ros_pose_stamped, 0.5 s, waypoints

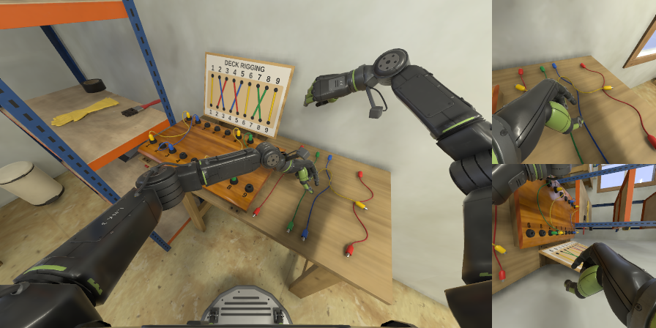R 670 -243 249, 69 6 -72, -6 100 3, 15, tips 15 26 124, 15 68 126, 6 43 74, -10 40 66, -21 39 60. L 448 -239 56, -44 -50 -75, -76 65 2, 16, tips 15 -25 124, 15 -68 125, 6 -43 74, -10 -40 66, -22 -39 59. Base. Head 0 46. Camera 105 -3 525, 69 0 -72, 0 -100 0
right_pose: {position: {x: 0.6704, y: -0.2427, z: 0.2494}, orientation: {x: -0.024, y: 0.928, z: 0.024, w: 0.372}}
right_gripper: {position: 0.0152}
right_thumb: {thumb_x: 0.0154, thumb_y: 0.0255, thumb_z: 0.1240}
right_index: {index_x: 0.0150, index_y: 0.0683, index_z: 0.1256}
right_middle: {middle_x: 0.0063, middle_y: 0.0431, middle_z: 0.0736}
right_ring: {ring_x: -0.0100, ring_y: 0.0401, ring_z: 0.0658}
right_little: {little_x: -0.0215, little_y: 0.0390, little_z: 0.0597}
left_pose: {position: {x: 0.4480, y: -0.2391, z: 0.0560}, orientation: {x: 0.396, y: -0.846, z: 0.141, w: 0.326}}
left_gripper: {position: 0.0156}
left_thumb: {thumb_x: 0.0149, thumb_y: -0.0252, thumb_z: 0.1244}
left_index: {index_x: 0.0154, index_y: -0.0685, index_z: 0.1253}
left_middle: {middle_x: 0.0059, middle_y: -0.0433, middle_z: 0.0739}
left_ring: {ring_x: -0.0098, ring_y: -0.0402, ring_z: 0.0658}
left_little: {little_x: -0.0215, little_y: -0.0391, little_z: 0.0595}
base: {forward: 0.0000, left: 0.0000, turn_left: 0.000}
head: {pan: 0.000, tilt: 0.800}

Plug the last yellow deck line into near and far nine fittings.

right_pose: {position: {x: 0.6703, y: -0.2458, z: 0.2498}, orientation: {x: -0.043, y: 0.926, z: 0.014, w: 0.376}}
right_gripper: {position: 0.0147}
right_thumb: {thumb_x: 0.0153, thumb_y: 0.0256, thumb_z: 0.1240}
right_index: {index_x: 0.0148, index_y: 0.0678, index_z: 0.1255}
right_middle: {middle_x: 0.0062, middle_y: 0.0435, middle_z: 0.0731}
right_little: {little_x: -0.0212, little_y: 0.0390, little_z: 0.0599}
left_pose: {position: {x: 0.4479, y: -0.2423, z: 0.0466}, orientation: {x: 0.396, y: -0.843, z: 0.144, w: 0.335}}
left_gripper: {position: 0.0152}
left_thumb: {thumb_x: 0.0149, thumb_y: -0.0257, thumb_z: 0.1240}
left_index: {index_x: 0.0153, index_y: -0.0679, index_z: 0.1252}
left_middle: {middle_x: 0.0058, middle_y: -0.0434, middle_z: 0.0738}
left_little: {little_x: -0.0215, little_y: -0.0391, little_z: 0.0594}
